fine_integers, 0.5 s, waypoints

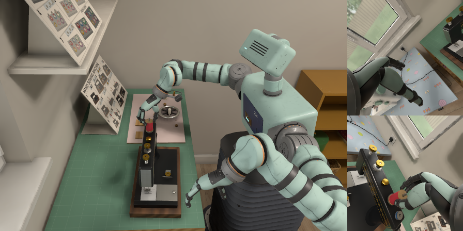R 522 -77 284, 0 0 -100, 97 25 0, 27, tips 14 18 105, 21 57 105, 5 58 106. L 414 363 343, 0 0 -100, -100 0 0, 81, tips 13 10 103, 18 -89 104, 3 -90 105. Base. Camera 604 809 966, -16 -79 -59, -98 18 3
52159,-7692,28409,-19266,-24811,55,2667,1352,1807,10463,2067,5664,10510,481,5805,10554,41362,36291,34271,22200,-22172,-30,8060,1270,1034,10331,1782,-8904,10426,343,-8954,10525,0,0,0

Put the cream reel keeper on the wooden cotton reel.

51883,-9117,31926,-19268,-24819,63,4438,1249,1106,10462,1967,6708,10516,481,6805,10554,41357,36312,34266,22205,-22178,-36,8060,1268,1032,10331,1783,-8904,10426,343,-8953,10525,-11,-2,1
